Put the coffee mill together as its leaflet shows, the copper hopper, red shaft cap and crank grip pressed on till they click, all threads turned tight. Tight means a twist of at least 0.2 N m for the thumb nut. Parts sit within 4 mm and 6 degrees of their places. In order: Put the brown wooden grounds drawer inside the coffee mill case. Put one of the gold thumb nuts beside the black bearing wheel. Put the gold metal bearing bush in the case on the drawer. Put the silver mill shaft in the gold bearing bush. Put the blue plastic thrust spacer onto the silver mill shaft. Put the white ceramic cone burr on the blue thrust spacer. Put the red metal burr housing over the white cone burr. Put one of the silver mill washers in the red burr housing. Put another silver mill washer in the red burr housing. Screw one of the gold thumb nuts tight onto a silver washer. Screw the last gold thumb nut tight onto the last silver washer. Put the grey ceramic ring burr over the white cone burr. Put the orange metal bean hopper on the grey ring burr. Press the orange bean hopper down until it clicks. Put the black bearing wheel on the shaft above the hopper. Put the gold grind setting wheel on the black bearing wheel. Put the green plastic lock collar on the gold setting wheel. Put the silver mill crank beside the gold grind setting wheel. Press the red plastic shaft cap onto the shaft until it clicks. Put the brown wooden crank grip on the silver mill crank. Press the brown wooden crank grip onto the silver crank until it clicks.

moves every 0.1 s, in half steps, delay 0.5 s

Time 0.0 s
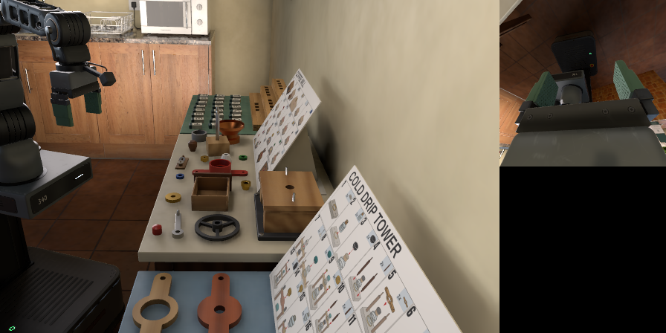C524 R408581486500600501472501404094e341530538

hold
R500496500
R500484500e500484500
R500470500e500468500
R500456500e500456500
R500446500e500456500
R500446500e500456500
R500454500e500458500
R500460500e500458500
R500460500e500458500
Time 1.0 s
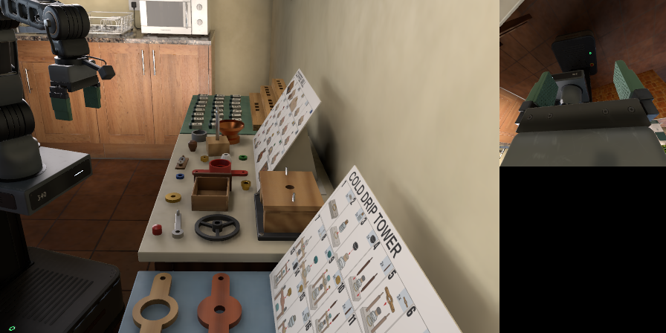C524 R407576486500600501472501404094e341527538

R500458500e500458500
R500458500e500458500
R500458500e500458500
R500460500e500458500
R500466500e500458500
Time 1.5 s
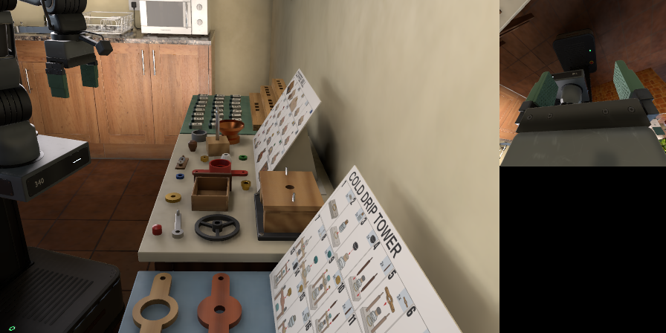C524 R408564486500600501472501404094e341515538

R500478500e500464500
hold
hold
hold
hold
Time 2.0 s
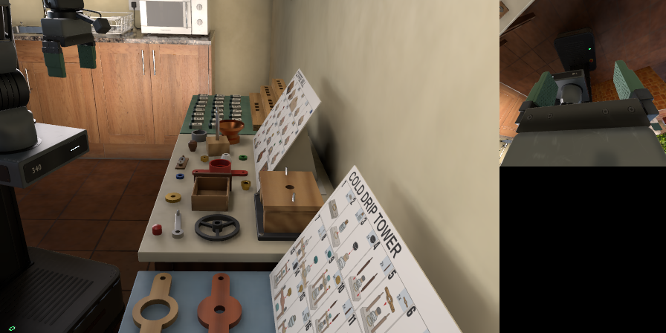C524 R408553486500600501472501404094e341504538

hold
B501500499
B503500494
B506500485
B510500475
B514500466
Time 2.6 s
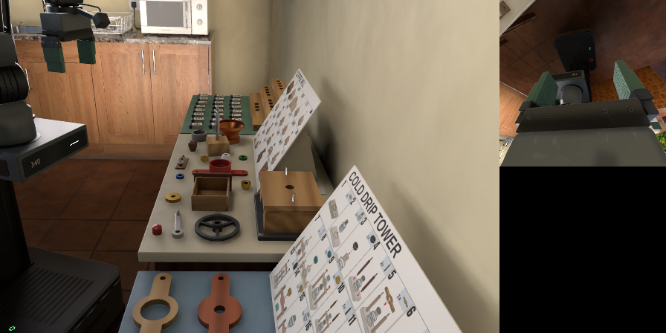C524 R408551486500600501472501404094e341500538

R500500498 B517499458
B521499449
B524499443
B527498437
B529498430
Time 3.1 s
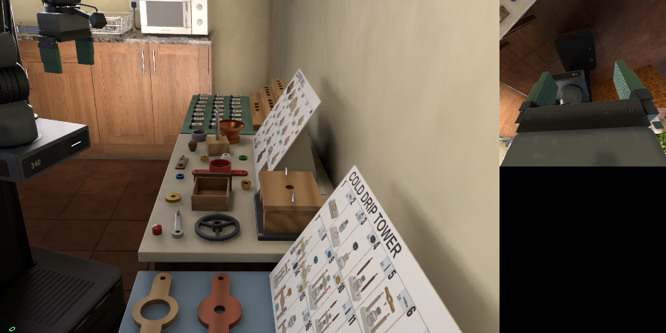C524 R407551482500600501469501405094e342500536

B532498426
R500500498 B533498424
B535497418
B536497414
B537497414
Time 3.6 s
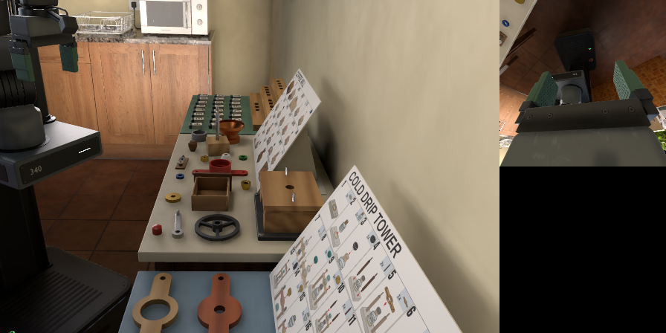C524 R403551462500600501452501413094e349500527

B537497415
B536497415
B535497416
B535497419
B534497423
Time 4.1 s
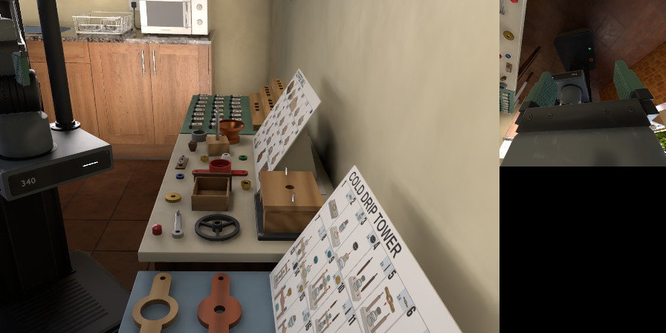C524 R389551433500600501429501430094e357500511

B531497428
B529498433
B527498439
B524498445
B520498451
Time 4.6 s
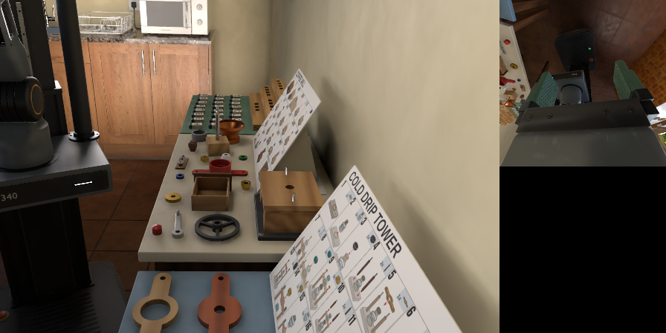C524 R367551408501600500411501455094e359500492

B517499460
R502500500 B513499469
B510499477
B506499485
R502500500
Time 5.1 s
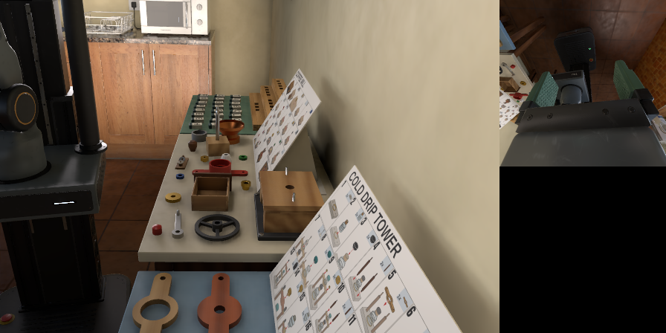C524 R344551393501600500403501477094e357500477

B501499502
B502499510
B504499520
B506499530
B507499538
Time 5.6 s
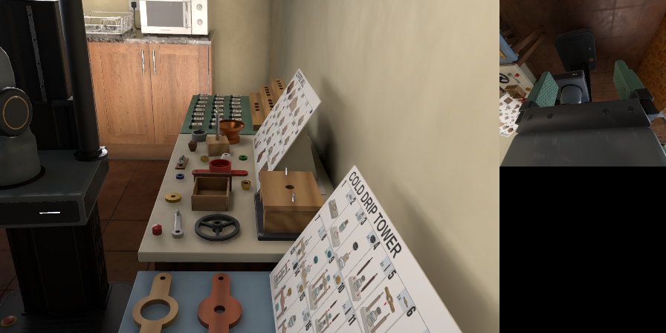C524 R334551388501600500401501488094e355500470

R502500500 B509500545
B511500552
B512500559
B513500566
B514500573
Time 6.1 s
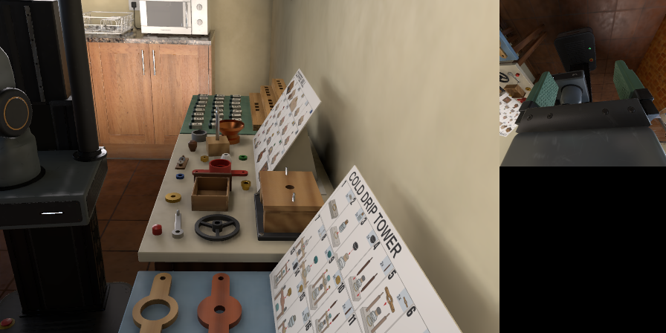C524 R339551386501600500401501483094e356500469

B516500578
R502500500 B517501583
B518501588
B518501591
B518501592
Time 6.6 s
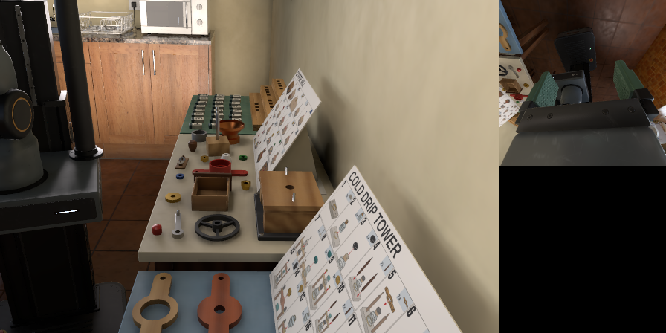C524 R361551379501600500406501466094e363500464

B519501594
B519501595
B519502595
B519502594
B519502591
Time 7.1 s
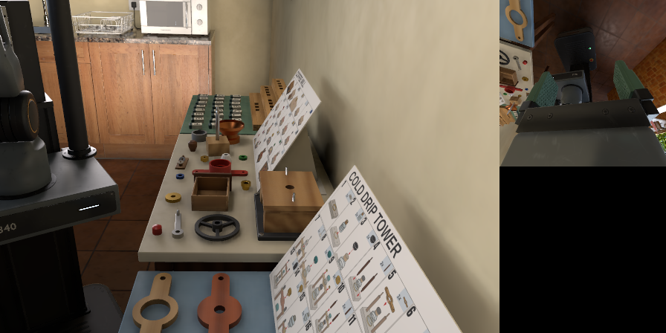C524 R397551377500600500419501441094e375500459

B518501588
B517501585
B516501580
B515501575
B514501569
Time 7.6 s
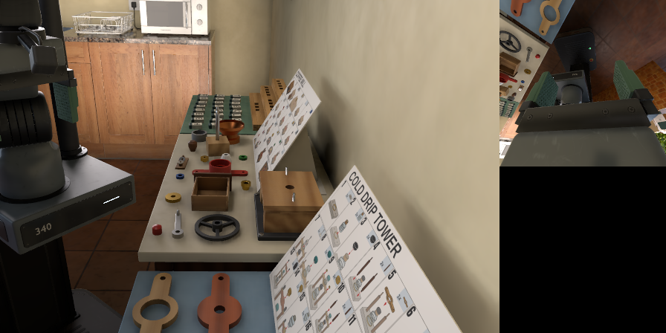C524 R436551387500600501442501419094e390500458

B513501563
B512501556
B510501548
R500498498 B509501540
B507501531
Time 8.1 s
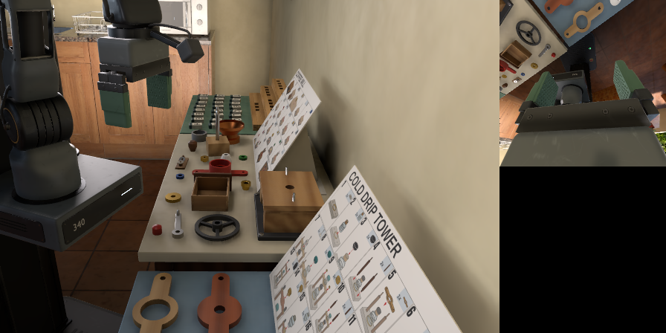C524 R466551405500600501466501406094e402500460

R500500498 B505500523
B503500514
R498500498 B502500506
hold
hold
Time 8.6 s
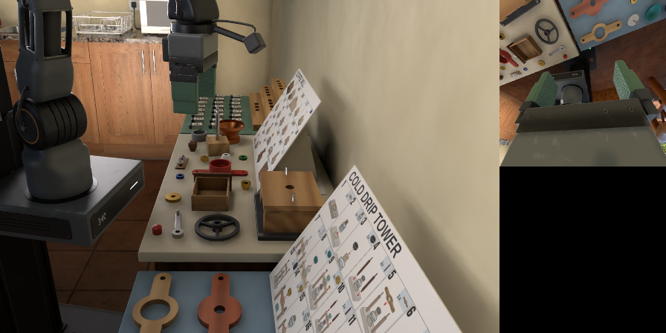C524 R484551422500600501485501401094e410500464

hold
R500518510500500500460 B500500500
R501540520500500500460
R502568534500500500460
R502590544500502500460
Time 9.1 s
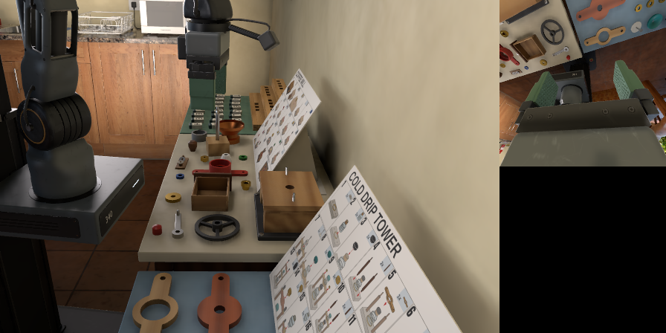C524 R488551426500600501490501401094e412500465

R500604552500502500462
R500608554
R500612554
R502614554500502500500
R502612556
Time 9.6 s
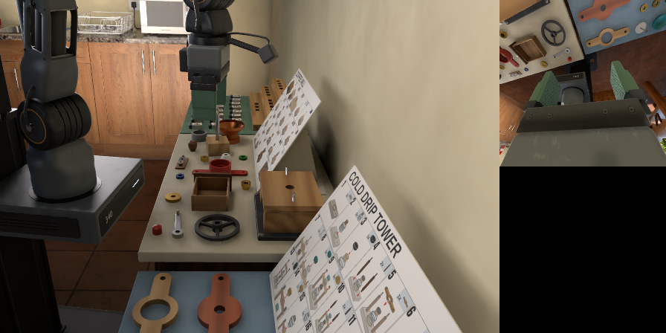C524 R488559430500600501490501401080e412500466

R500610556
R500612556500502498500
R502610554
R502604552
R502592546
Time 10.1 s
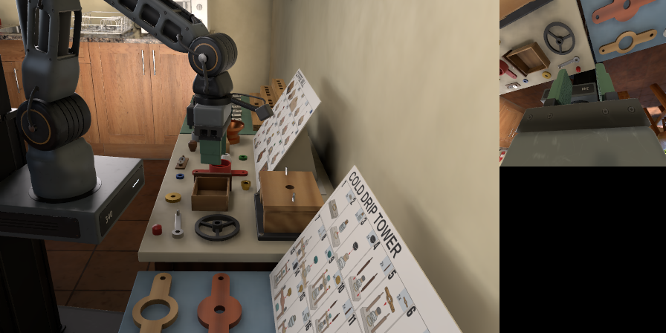C524 R488587444500600500488500401042e415500467

R502568534
R501544522
R500522510
R500508504
hold
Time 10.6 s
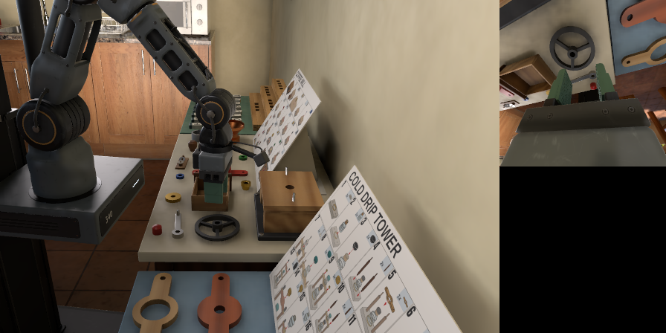C524 R488616458500600500486500401042e430505467

hold
R500520498
R500540498502502500500
R500544498
R500534498500500500460
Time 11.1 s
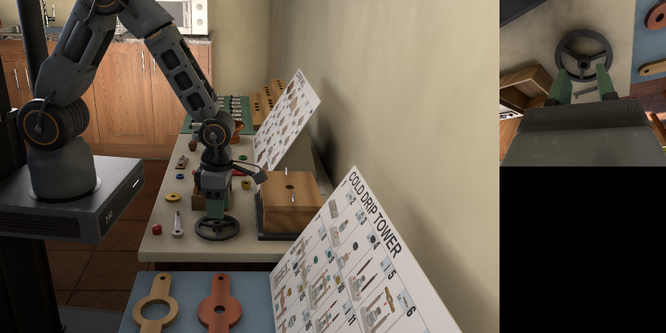C524 R488627463500600500486500401042e437509468

R500520498500500500460
R500510500500500500460
R500502500500500500460
hold
hold
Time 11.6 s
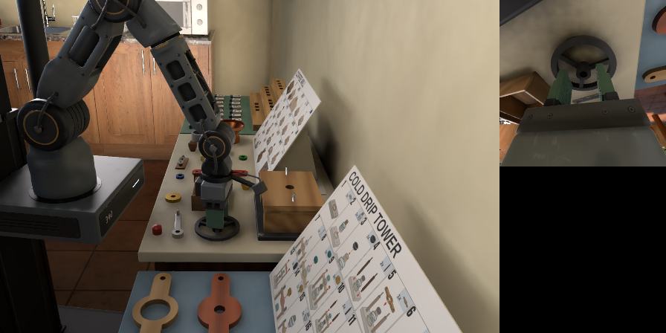C524 R488634463500600500486500401042e442512467

hold
hold
hold
R502486494
R503474482
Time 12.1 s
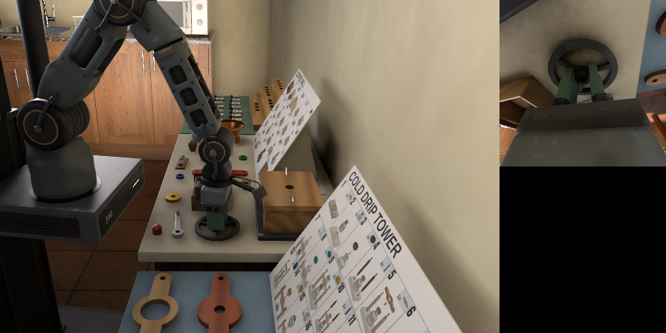C524 R488636463500600500486500401023e444513467

R504476458
R505486440
R508496444
R504500460
R501500480
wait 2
R500500500
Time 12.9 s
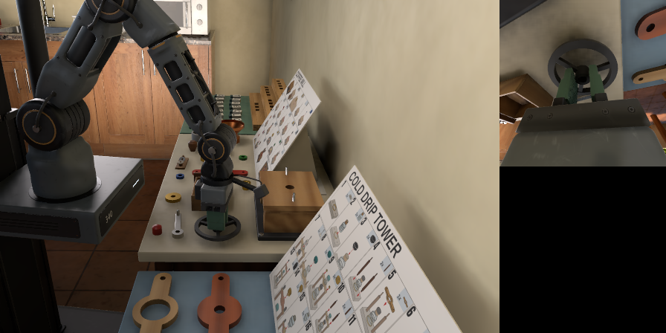C524 R489632455500600501486501401023e442512464

R500502498
R498508496
R498516494500502500500
R498518496
R498514498
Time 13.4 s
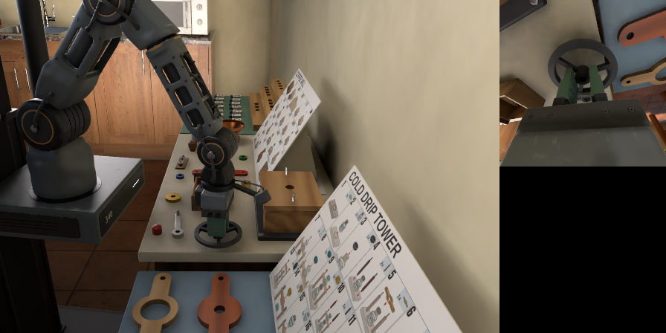C524 R489632450500600500486500401023e442512461

R500508500
hold
R500500500
hold
R500500500500500500515
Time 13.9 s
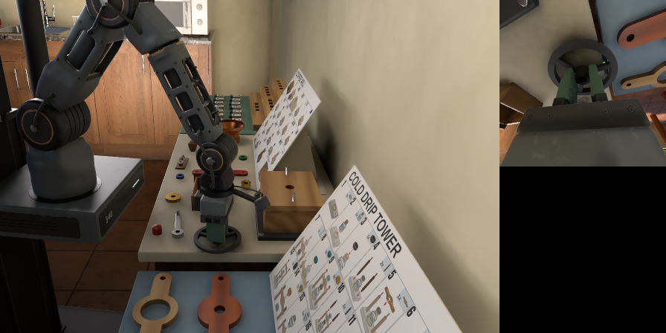C524 R489635449500600500485500401023e444514460

hold
hold
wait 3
R500496500500500500494
R498476504500502500500
R497456516500510500500
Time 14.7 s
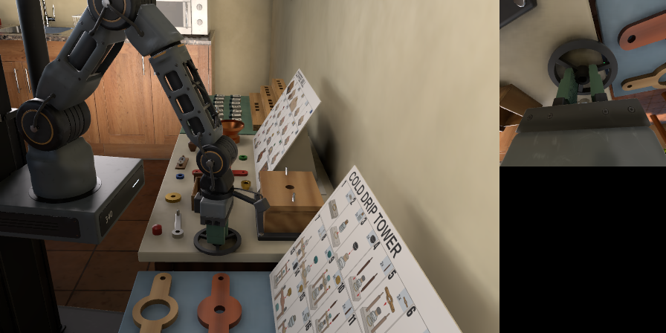C524 R489636449500600500485500401025e444514460

R494444552500530498500
R492444588500550500500
R489454617500566500500
R488468631500576500500
R486478637502578500500
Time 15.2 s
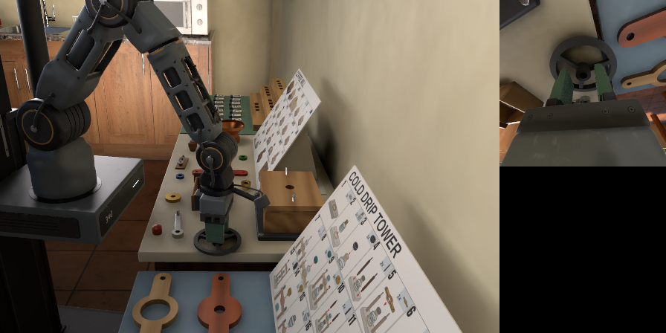C524 R489632450500600500484500401037e443513461

R488482637502578500500
R488486637502580500500
R488490637502580500500
R488496631502576500500
R487506619502568500500
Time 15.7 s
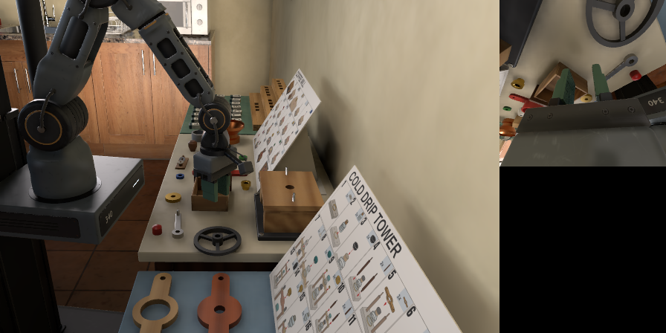C524 R486621476500600499437500423032e432506472

R492518586504550500500
R496526550504530500500
R499518520
R500508508
R500500502500500500500
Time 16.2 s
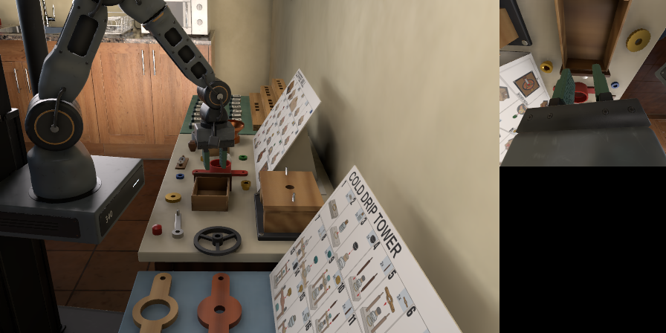C524 R482618510500600499402500480032e429506485

R500500500
hold
R500502500
R498516498
R498530496
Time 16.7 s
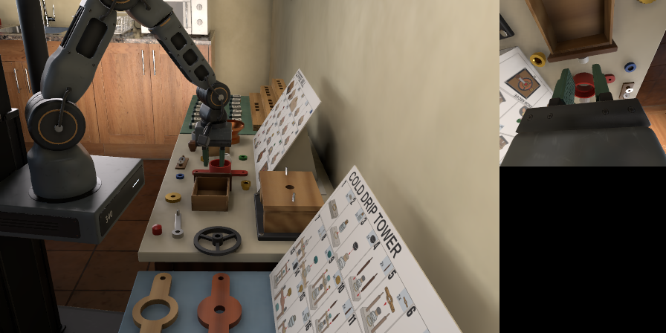C524 R481622519500600500400500499032e432508491

R498542496
R498546498
R500538498
R500528500500500500468
R500514500
R500506500
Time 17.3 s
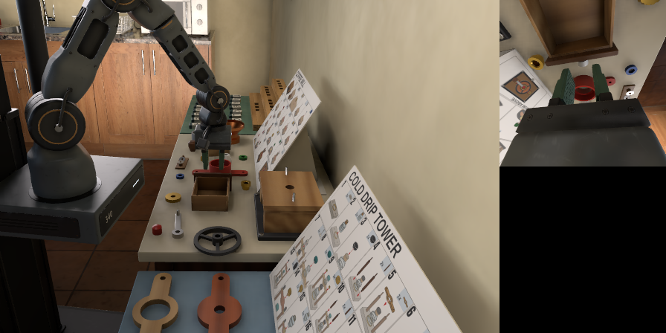C524 R481625519500600500400500499032e434510492

hold
hold
hold
R500500500
hold
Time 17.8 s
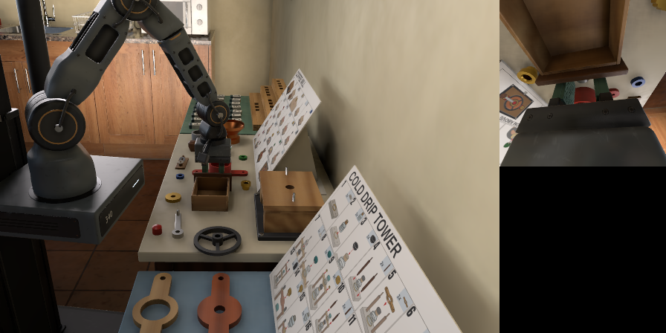C524 R481634518500600500400500499032e439514495

hold
R494484494500494500500
R483470483500486500500
R460466458500468500500
R441472437500448500500
R431478423500434500500
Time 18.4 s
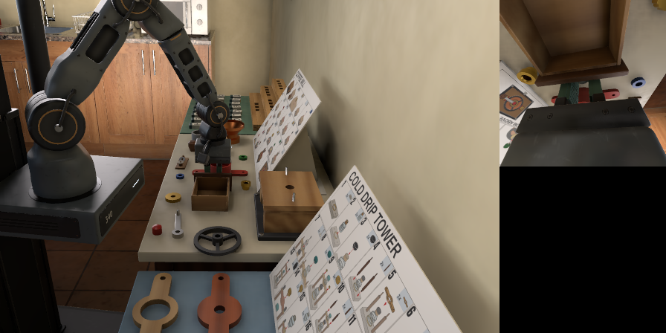C524 R481634518500600500400500499019e439514495

R432482417498428500500
R446488418498426500500
R469490425498426500500
R493492432498426502500
R511494437496424500500
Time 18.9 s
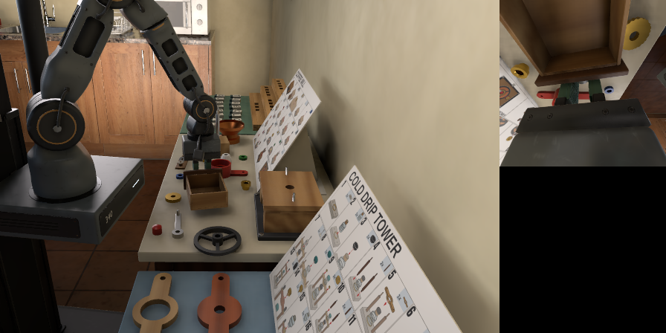C524 R472627509501600501404501471019e431507489

R532496445496424500500
R546498450498426500500
R554504456498432500500
R552512464498440498500
R537522478500460498500
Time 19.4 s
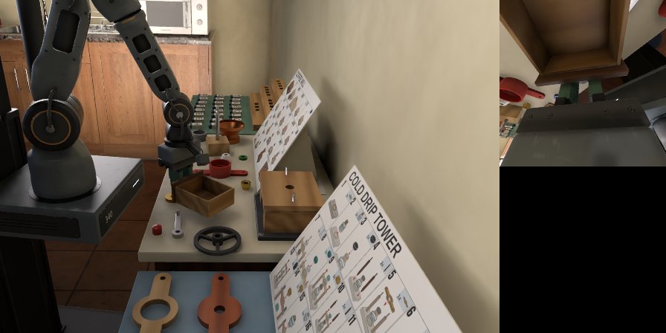C524 R463624489500600501443501418019e421502478

R520528489500482500500
R506520498
hold
R498500500
hold
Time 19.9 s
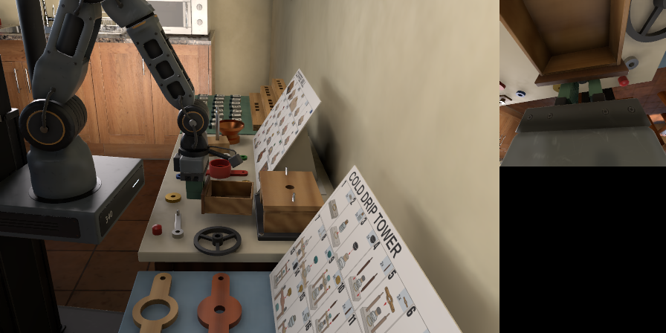C524 R475626478500600500499500400019e428504475

R502500500
R512502499
R520506497
R524506497502500498500
R524502499
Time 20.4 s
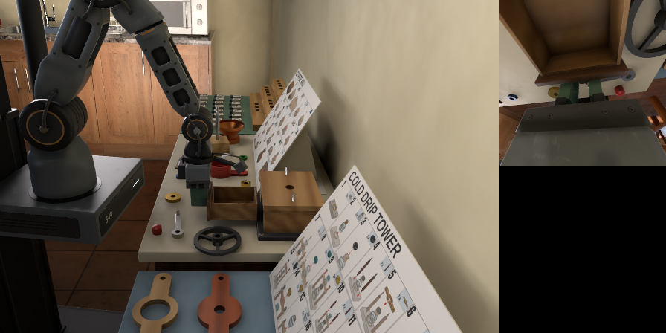C524 R476629477500600500503500400019e433506474

R530500501
R544498500
R562498499
R582500496
R506504498500500500500 B500500500
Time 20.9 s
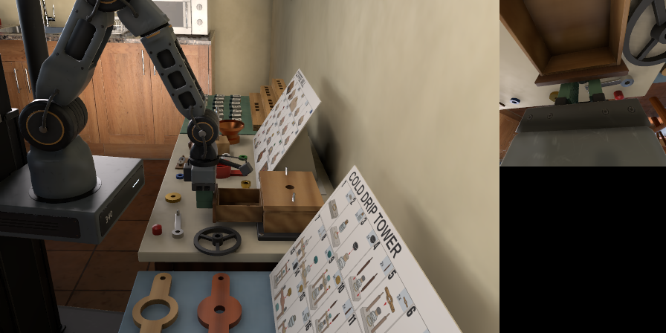C524 R480630477500600501503501400019e435508474

R506504496 B500500500
hold
R506502496500498502500
hold
hold
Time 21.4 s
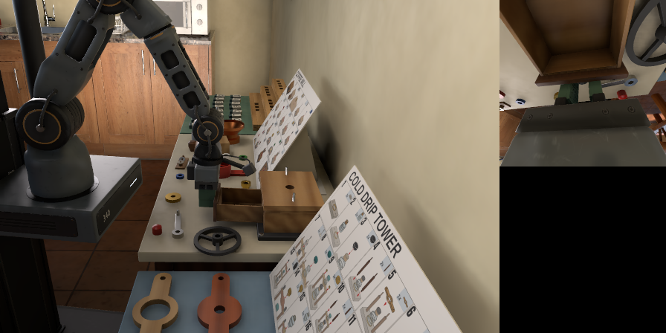C524 R480630479497600501500501400019e438509475

R508502498
R504500500
hold
R500500500
R498500500
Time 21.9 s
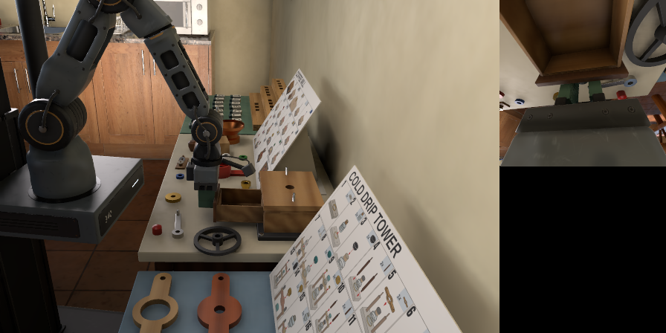C524 R480631478498600501500501400019e437509475

R490500496500496500500
R480498493500492498500
R476494493498494498500
R482492495
R490494498
hold
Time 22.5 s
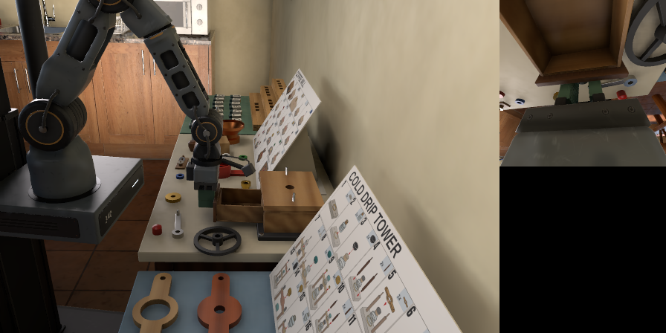C524 R480630478498600501500501400019e437508475

hold
hold
R512502501502498498500
R522506501504498496500
R526506501
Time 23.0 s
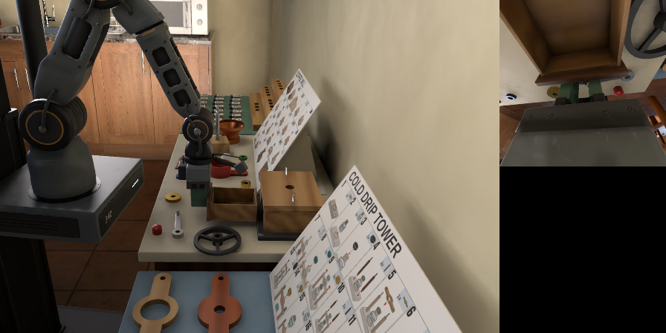C524 R476629477499600500504500400019e433506474

R526504501
R530500501500500498500
R542498502
R560498503
R580498506
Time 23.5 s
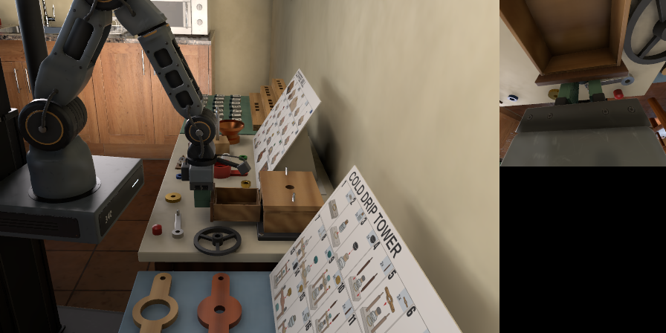C524 R479630477500600502505502400019e434507474

R506504502500500500500 B500500500
R506504506500502500500 B500500500
hold
hold
R508502502
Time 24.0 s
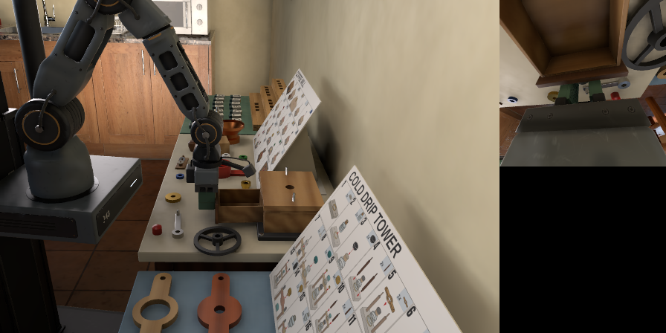C524 R480630476498600501507502400019e438509474

hold
R508502502
R504500500
hold
R500500500
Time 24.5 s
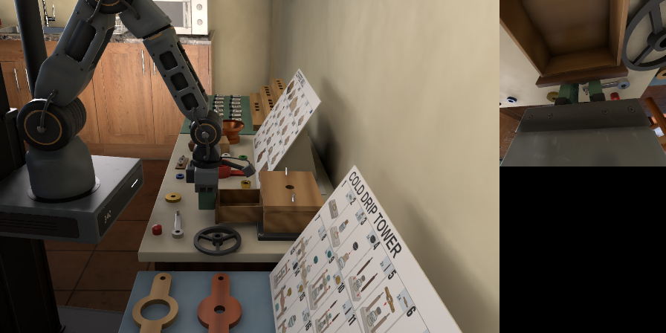C524 R480631476498600501507501400019e437509474

hold
R496500500
R488498505500504500500
R478498507502506496500
R478494505502506496500
R484492503
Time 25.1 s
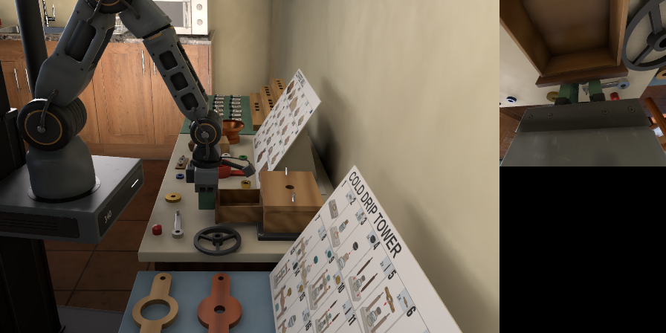C524 R480631476498600501507501400019e437508474

R492494500
hold
R500498500
hold
hold
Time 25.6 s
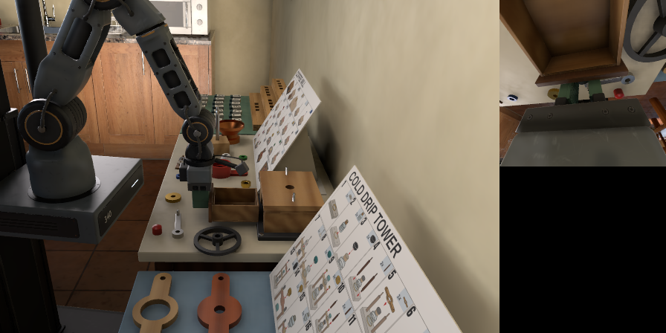C524 R477630477500600502503502400019e434507474

R502500500
R510504500
R520506501498502500500
R524504501
R526502501
R530500501500500498500
R536500500
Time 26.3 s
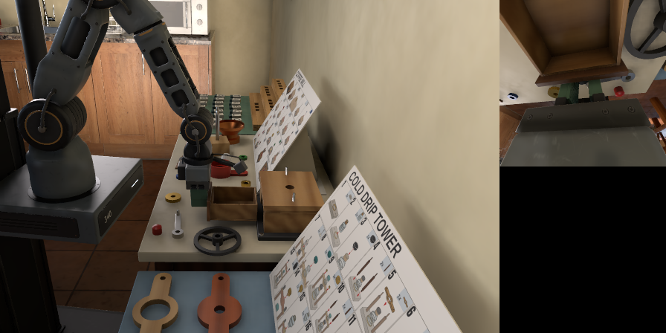C524 R476629477500600502503502400019e432506474

R544500500
R550500500
R554500502
R554500502
R552500502
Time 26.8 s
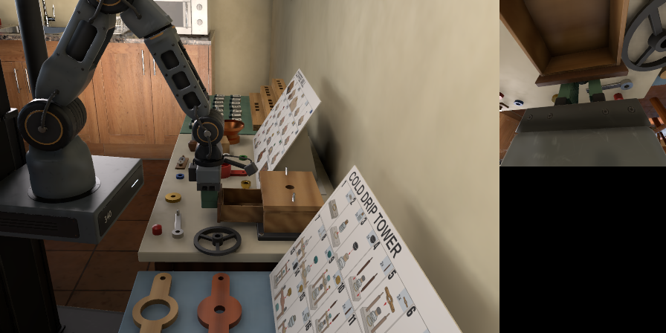C524 R483630477500600501502501400019e437509474

R550500500
R544500500
R534502500
R526502501
R522500501
